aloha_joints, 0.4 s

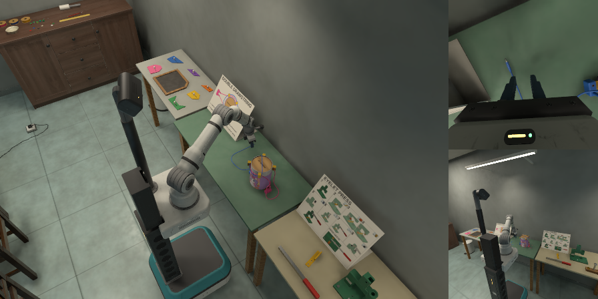R joints -24 63 78 -11 33 48, 673 248 67, 14 -5 -99, -26 -96 1, 30. Torso joints 611. Base. Camera -224 -936 1718, 33 57 -76, 86 -52 -2
[-0.419, 1.094, 1.364, -0.184, 0.578, 0.833, 0.27, 0.611, 0.000, 0.000, 0.000]

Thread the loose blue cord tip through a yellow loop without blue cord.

[-0.411, 1.282, 1.017, -0.002, 0.837, 0.432, 0.27, 0.611, 0.000, 0.000, 0.000]
